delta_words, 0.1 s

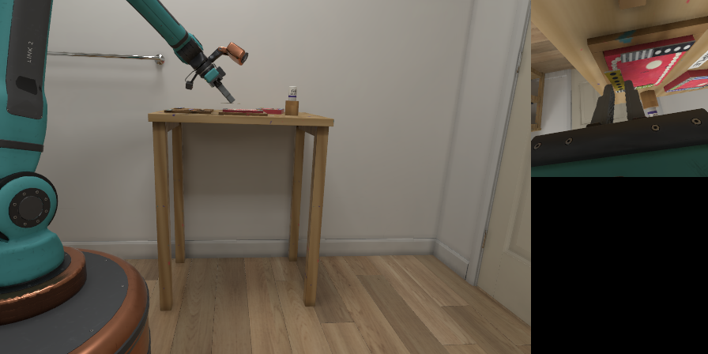R -127 12 1281, 66 74 14, -19 -1 98, 17. Camera 869, 1 23 97, 100 -3 0

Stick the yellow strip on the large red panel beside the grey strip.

R right 6 down 8 near 1 cw 5 close 3
